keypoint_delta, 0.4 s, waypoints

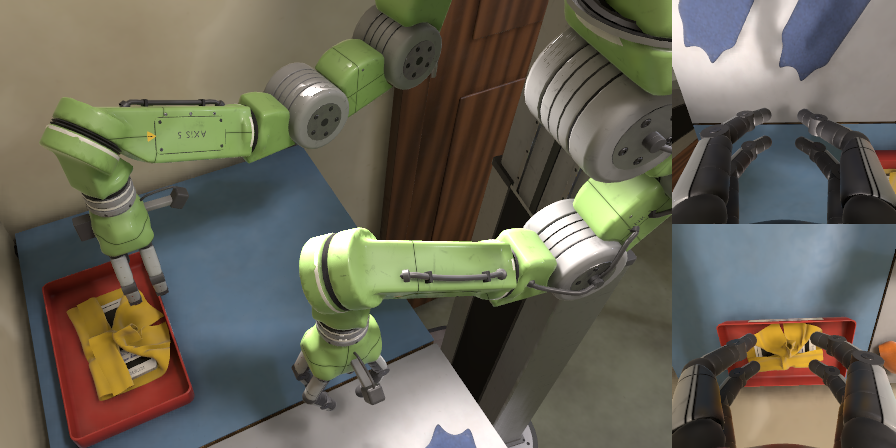R -274 673 496, 0 100 0, 43 0 -90, 59, tips 18 -38 146, 18 37 147, -18 38 146, -18 -38 147. L 10 719 347, 0 100 0, -91 0 -41, 29, tips 19 22 146, 18 -22 147, -18 -22 147, -18 22 146. Base. Camera 820, 1 75 66, 100 -1 0

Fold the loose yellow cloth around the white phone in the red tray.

R495549518510499479491499521t500509499i500490499m500490499r500510499 L500500500497500499505500502t500501500i500500499m500500500r500500501 B500500500
